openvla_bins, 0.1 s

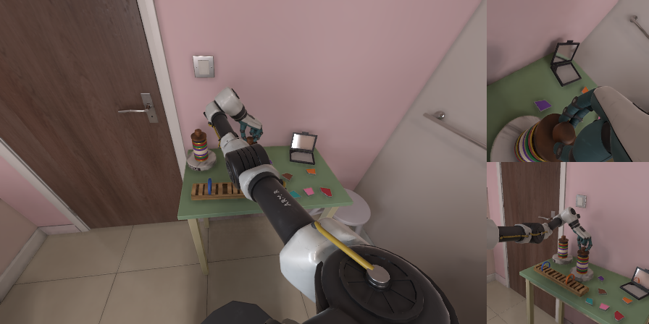R 29 -104 820, -5 75 66, 93 -20 30, 26, tips 15 26 125, 24 67 126, 6 67 125, -10 43 56, -22 42 51. Head -41 38. Camera 650, 4 -75 -66

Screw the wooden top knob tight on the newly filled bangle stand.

128 129 128 129 116 117 86 128 126 128 128 129 128 128 130 128 128 128 128 128 128 128 128 128
